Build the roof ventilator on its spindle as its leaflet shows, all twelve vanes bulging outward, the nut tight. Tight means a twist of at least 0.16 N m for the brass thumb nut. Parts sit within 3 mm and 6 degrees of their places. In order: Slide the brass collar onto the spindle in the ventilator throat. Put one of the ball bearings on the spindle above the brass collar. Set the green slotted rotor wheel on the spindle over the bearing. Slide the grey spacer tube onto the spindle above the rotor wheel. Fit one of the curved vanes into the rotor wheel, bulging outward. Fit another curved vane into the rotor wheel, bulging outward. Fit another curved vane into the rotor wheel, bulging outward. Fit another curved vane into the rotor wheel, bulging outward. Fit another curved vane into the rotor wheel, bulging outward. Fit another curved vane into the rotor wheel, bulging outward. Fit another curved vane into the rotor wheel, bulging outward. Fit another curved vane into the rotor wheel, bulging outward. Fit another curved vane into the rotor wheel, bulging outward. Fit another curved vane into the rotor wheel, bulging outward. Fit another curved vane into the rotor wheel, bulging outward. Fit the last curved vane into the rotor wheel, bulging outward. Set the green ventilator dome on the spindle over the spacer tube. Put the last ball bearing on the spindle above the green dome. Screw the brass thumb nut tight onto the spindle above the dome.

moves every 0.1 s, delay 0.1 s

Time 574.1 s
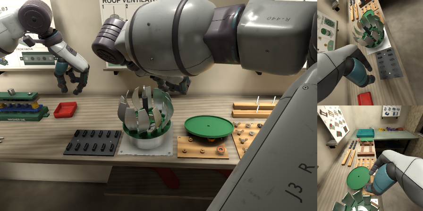C533 R512580395518586548593501463018t521531653i523585655m509555593e558518304 L419587414464593501410465475006t522460653i524423655m509445593e312554373

R513505492500520501500e491494505
R512509492501519503500e494496503
R511512494504517504500e495492499
R509512495506515505500e500497498
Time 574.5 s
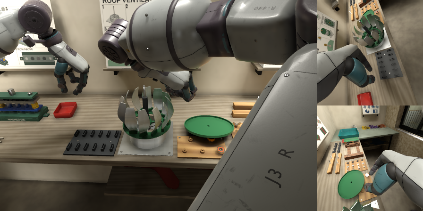C533 R517583392528586543580504439018t521531653i523585655m509555593e553514305 L419587415464593500410465475006t522460653i524423655m509445593e312554373

R507514495508514506500
R506516497509512507500
R506518498510511507500
R505517498510510507500
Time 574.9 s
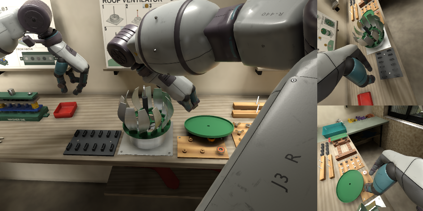C533 R520589390530582548566519427018t521531653i523585655m509555593e556515304 L419587414464593501410466475006t522460653i524423655m509445593e312554373

R504516498510510507500
R504516497510510507500
R505516498510511507500
R505517498511511507500
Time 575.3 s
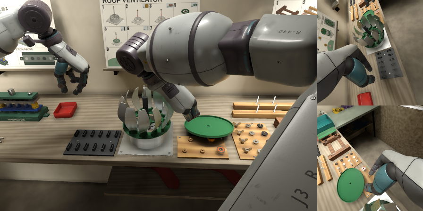C533 R522596389530577556552536422018t521531653i523585655m509555593e561521302 L419587414464593501410466475006t522460653i524423655m509445593e312554373

R504517498511510507500
R504517498510510507500
R504517498510510507500
R505517498510510506500e514520493
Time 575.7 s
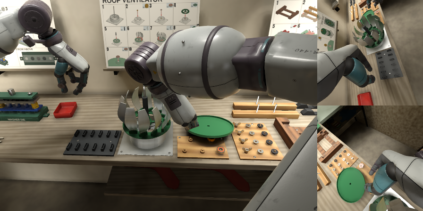C533 R524603389532571562535552422018t521531653i523585655m509555593e567527299 L419587414464593501410466475006t522460653i524423655m509445593e312554373

R505517498510510506500e514519492
R505517498510510507500
R504516498511510507500
R504517498511510507500
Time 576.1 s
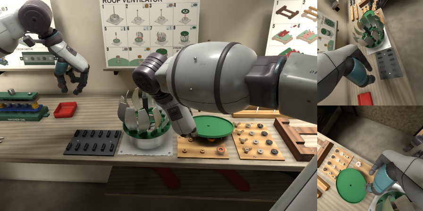C533 R526609389536565567519566427018t521531653i523585655m509555593e572534296 L419587415464593501410466475006t522460653i524423655m509445593e312554373

R504517498510510507500
R504517498510510507500
R504517499511510507500
R504517499511510507500
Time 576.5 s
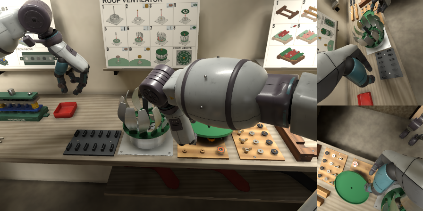C533 R528616388540557571502577437018t521531653i523585655m509555593e577541292 L419587414464593501410466475006t522460653i524423655m509445593e312554373

R504517498510510507500e509513490
R504516498510510507500
R503514499509509506500
R502511499507507504500
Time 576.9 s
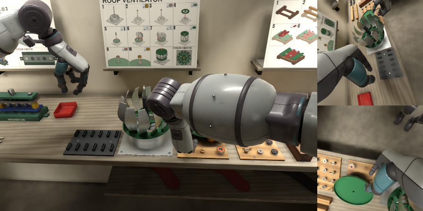C533 R529623388546551573485585450018t521531653i523585655m509555593e581547288 L419587414464593501410466475006t522460653i524423655m509445593e312554373

R501507499
hold
hold
hold
R502505506499501499500
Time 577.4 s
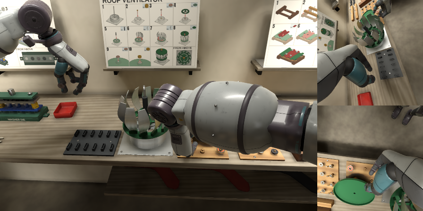C533 R530625387548549573481587454018t521531653i523585655m509555593e582550287 L419587414464593501410466475006t522460653i524423655m509445593e312554373

R504511512498502498500
R505514516497502498500
R506513517497502498500
R507509515e493502512
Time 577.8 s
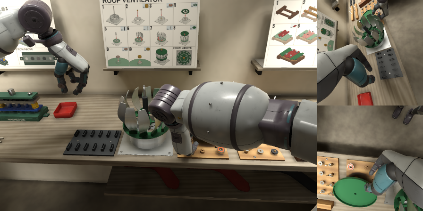C533 R532629392551550570482586452018t521531653i523585655m509555593e580551291 L419587415464593501410465475006t522460653i524423655m509445593e312554373

R508506514e496501507
R508503512500500500500e497501505
R508503511e499503503
R505501507e500502501
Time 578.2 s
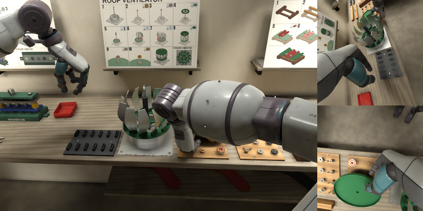C533 R535632398552550569482586451018t521531653i523585655m509555593e578552295 L419587414464593501410465475006t522460653i524423655m509445593e312554373

hold
hold
hold
hold
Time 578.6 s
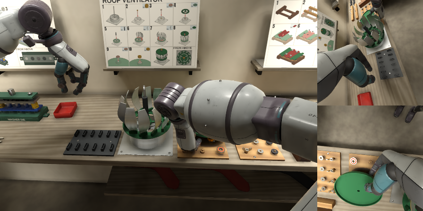C533 R536632399552550569482586451018t521531653i523585655m509555593e578553295 L419587414464593501410465475006t522460653i524423655m509445593e312554373

Rt500502500i500499500
Rt500505500i501496500
hold
Rt500504500i500496500
Rt500503500i500496500
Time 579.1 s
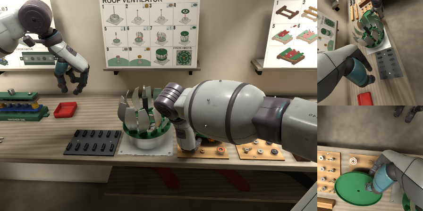C533 R536632399552550569482586451013t522535653i523582655m509555593e578553295 L419587414464593501410465475006t522460653i524423655m509445593e312554373

Rt500503500i500496500
Rt500504500i501495500
Rt500504500i501496500
Rt500504500i501496500
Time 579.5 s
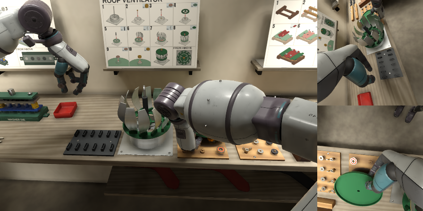C533 R536632399552550569482586451007t522539653i524577655m509555593e578553295 L419587414464593501410465475006t522460653i524423655m509445593e312554373

Rt499504500i500496500
Rt499504500i500496500
Rt500504500i500495500
Rt500504500i500495500
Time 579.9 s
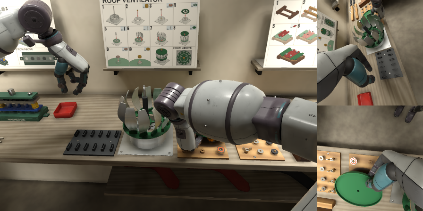C533 R536632399552550569482586451000t521544653i524572655m509555593e578553295 L419587414464593501410465475006t522460653i524423655m509445593e312554373

Rt500502500i500499500
Rt501508497i501492497m500500498
Rt502516494i503484493m500499496
Rt502522491i504477490
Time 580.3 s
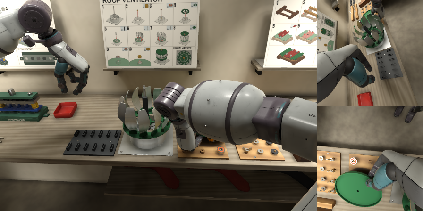C533 R536632399552550569482586451000t521546653i524570655m509555593e578553295 L419587414464593501410465475006t522460653i524423655m509445593e312554373

Rt503521492i504479491m500500496
Rt503521492m500500496
Rm500500496
Ri503479491m500500496
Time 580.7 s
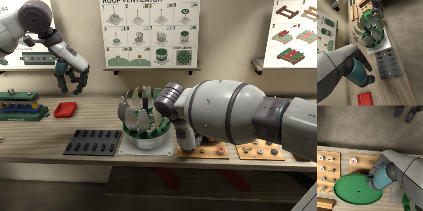C533 R536632399552550569482586451000t521548652i525569654m509554587e578553295 L419587414464593501410465475006t522460653i524423655m509445593e312554373

R500499500 Lt500502500i500499500
R501492501m500500496 Lt500505500i499495500
R502484503 Lt500508500i499492500
R502480503t504521492m500500497 Lt500510500i498490500
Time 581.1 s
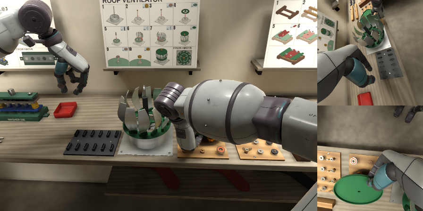C533 R536631399552550569482586451000t520548652i525568654m509554583e578552295 L419587415464593501410465475008t521462653i524422655m509445593e312554373

R502479503m500501498e498488499 Lt500511500i498489500
R502478503e498486498 Lt500511500i499489499
R502477504 Lt500511500i499490499
R503479503
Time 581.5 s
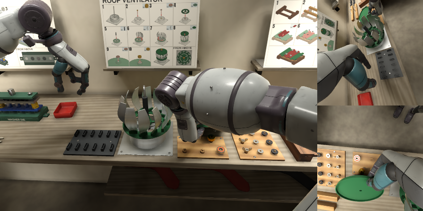C533 R537622400552550569482585451000t520548652i525568654m509555580e577548294 L419587414464593501410466475028t521475653i522408655m509445593e312554373

R503476504500501501500
R503476504500503502500
R503475504499504504500
R502478504498505506500t506521492m500501499
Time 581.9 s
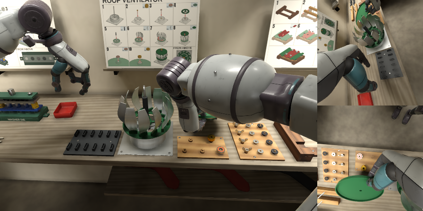C533 R538613402552552568480585451000t520548652i525568654m509555580e577545294 L419587414464593501410465475038t521482653i521402654m509445593e312554373

R502482503498506507500 L500500500
R502484503498507507500e498492500 L504497500499498498500
R503484503498507507500 L507494501498496496500
R503483504498507507500 L511490501496494494500
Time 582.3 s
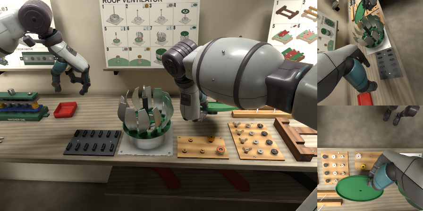C533 R539605403552559562468581450000t520548652i525568654m509556579e576542294 L420586414465594500410466474038t521482653i521402654m509445593e312554373

R502484503498507507500 L514488501495492493500
R502483504498506508500 L517485501495491492500
R502484503498506508500 L517486501495491492500
R503484503498506507500 L517486501495491492500
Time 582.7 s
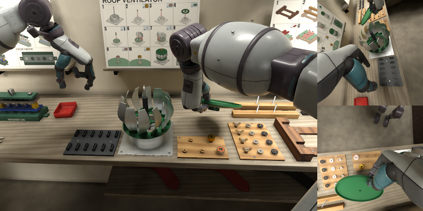C533 R540599404551566554455575452000t520548652i525568654m509556579e575540294 L426582414474596491410473467038t521482653i521402654m509445593e314553374

R502484503498507507500 L516485501495490491500
R502483503498507507500 L516486501495490491500
R503483503498507507500 L516486501494491491500
R503483503498506507500 L517486500494491491500e502498501
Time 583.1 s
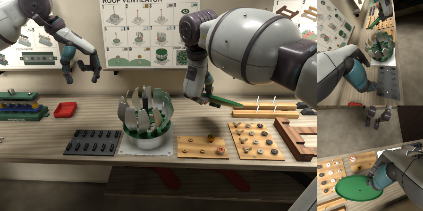C533 R541592405548574547442567454000t520548652i525568654m509556579e574540296 L433576415488597481412480456038t521482653i521402654m509445593e316553375

R503484503498506507500 L517486501495490491500e501497500
R503484503498506507500 L517486500495490492500e501496500
R503484503498507507500 L516486500495491492500
R502484503498507507500t507521492i504480492 L517488501495491491500
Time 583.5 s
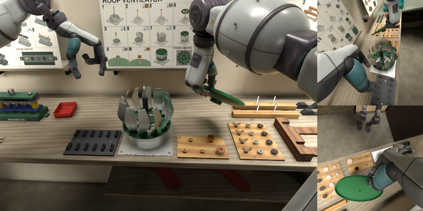C533 R542586406544580540431559458000t520548652i525568654m509556579e573539297 L441570414502596472417486446038t521482653i521402654m509445593e317552376

R502485503498507507500 L517490501495490491500
R503486503497506507500 L517490501495490491500
R503487503497506507500 L518491500495491491500
R502487503498507508500 L519492500494491491500
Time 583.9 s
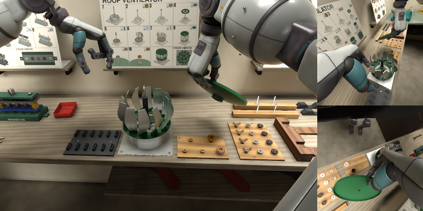C533 R543580407539586533422550463000t522548652i528568655m509556579e572538299 L449565414518593467424491435038t521482653i521402654m509445593e318552377

R502488503498507507500 L519493501494491491500
R503489503498506507500 L519494501495490491500
R502490503498506507500 L520496500495490491500
R502490502498507507500 L520497500495490491500e502500501
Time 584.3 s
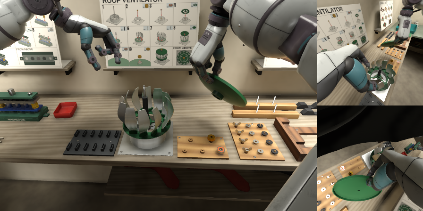C533 R543576408532591526413539469000t522548652i528568655m509556579e570538301 L458562415534586463432495426038t521482653i521402654m509445593e319553378

R502491502498507507500 L521498500495491491500e502499501
R502492502498507507500 L521498501495491491500
R502492503498506507500 L521499501495491491500
R501492503498506508500 L520499501495490491500
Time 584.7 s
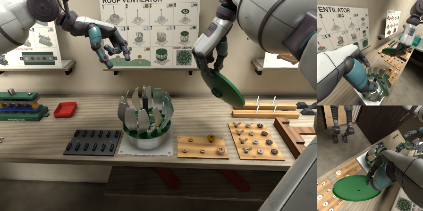C533 R544572409525595521407529477000t522548652i528568655m509556579e569538302 L467560415549579462442496418038t521482653i521402654m509445593e321553378

R501492503498507508500t507521492i501479491 L521498500495490491500
R502492502497507507500 L521498500494490491500
R502492502497506507500 L521498499494491491500
R502491502498506507500 L521499500495491491500
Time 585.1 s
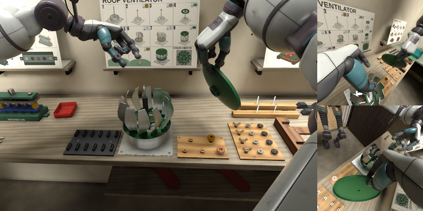C533 R544569409515598515403518485000t522547652i527568654m509556579e568539304 L476559415563569464454496411038t521482653i521402654m509445593e323554380

R502491502498507507500 L522500500495490492500e507499504
R502491502498507507500 L522501500495490492500e508497504
R502492502498507508500e499498502 L522502499495491492500
R502492502498506508500e499498502 L522505500495491492500
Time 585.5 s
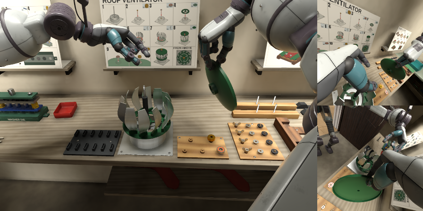C533 R544565410506599511400507494000t522547652i527568654m509556579e568540305 L486558415575558468465493406038t521482653i521402654m509445593e326554382

R502492502498506507500 L523507500495491492500
R502492502498506507500 L523509500496491492500
R502493502497507507500 L524511500496492492500
R503493502497507508500 L523512500495492493500
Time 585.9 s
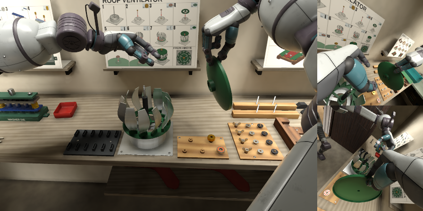C533 R545562411496600507400496503000t522547652i527568654m509556579e567540305 L496561416584547474476490403038t521482653i521402654m509445593e332556385

R502493502498507508500 L523513500495492493500
R502492502498507508500 L523514500496491493500e522516510
R502492502498506507500 L524513499496492492500e521517509
R502492502498506507500 L523512498496492493500
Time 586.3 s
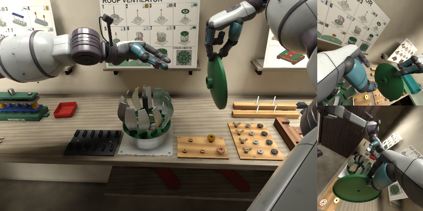C533 R545559412486599504402485514000t522547652i527568654m509556579e568542305 L506566416591537482486485402038t521482653i521402654m509445593e340562389

R502492502498506507500 L522512499496492493500
R502496501498506506500 L518513499497494495500
R502495501499504505500t508522492i502480492 L513508501498496496500
R500497500499502503500 L507504500
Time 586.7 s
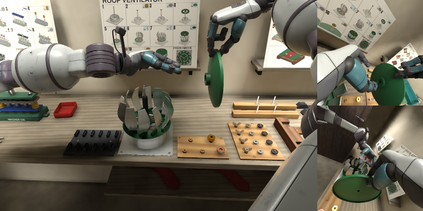C533 R546556412477597503405477523000t522547652i527568654m509556579e568542305 L515570416595528489495481402038t521482653i521402654m509445593e349570392

R499498500 L502501499499499499500
Rt507521492i501479491
hold
Ri499478490 L501500500500500499500
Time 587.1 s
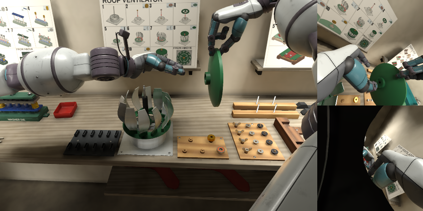C533 R545556413474597502406475525000t524548653i530568655m509556579e569543305 L517571416596526491496480402038t521482653i521402654m509445593e351572392

R500497499i497477489 L504500498501499497500
R498493498 L508500496502499495500
R497489497t508521492i502480491 L510499494503499493500
R496488496t507522491i504481492 L511499493503499492500
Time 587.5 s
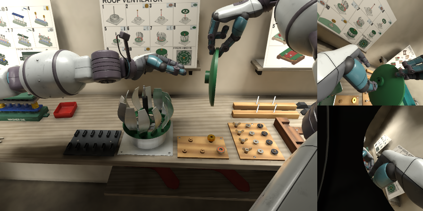C533 R545555412474597502407475525000t524547653i525568654m509556579e569542305 L518571415597523492496481402038t521482653i521402654m509445593e352575393

R496487496 L511499493503499492500e512530501
R496487496 L511499494503499492500e514534500
R496487497t503521491i501480491 L511500494503499491500e515536499
R496487497 L511499494503499491500e515536497
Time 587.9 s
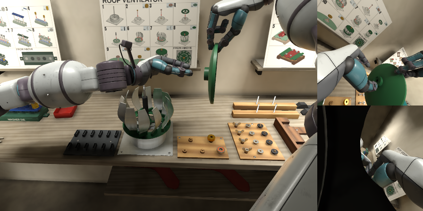C533 R544550411474597503406475525000t527548653i527568655m509556579e568540304 L523570412599513494495486401038t521482653i521402654m509445593e357586393

R497490497 L512500493503500491500e517537496
R498492498 L511498494503499491500e518537494
R499497499 L510500494503499492500e518537493
Rt502521492 L508500496502499494500e515532493
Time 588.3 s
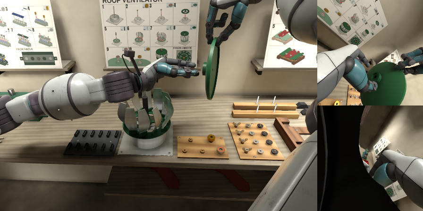C533 R542545410475597503406475525000t526548652i525568654m509556579e568538304 L528569410600502495495491401038t521482653i521402654m509445593e364599392

L505501498501499496500e510521495
hold
hold
hold
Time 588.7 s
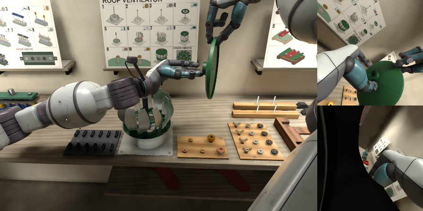C533 R542545410474597503406475525000t526548652i525568654m509556579e568538304 L530569409600496496495493400038t521482653i521402654m509445593e368608390

L501500501498503501500
Rt501521492 L501500502497506502500e495496501
L500499504496508503500e494496501
L500500503495509503500
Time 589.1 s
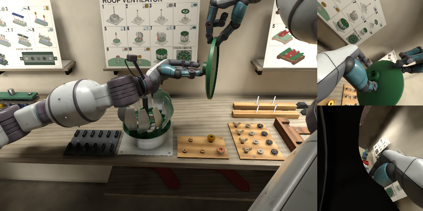C533 R542545410474597503407475525000t526548652i525568654m509556579e568538304 L530569409600497492492491401038t521482653i521402654m509445593e367607390

L501499503495508503500
L501500503495508503500
L501500503495509503500
Rt500520492 L500500504495509503500
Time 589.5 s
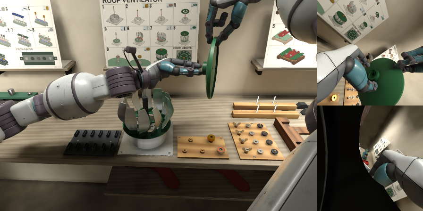C533 R542545410474597503406475525000t525548652i525568654m509556579e568538304 L531569410598500481481483403038t521482653i521402654m509445593e364602391

L500500503495508503500
L500500504495508504500
L501499503495509504500e494461505
L502499503496508503500
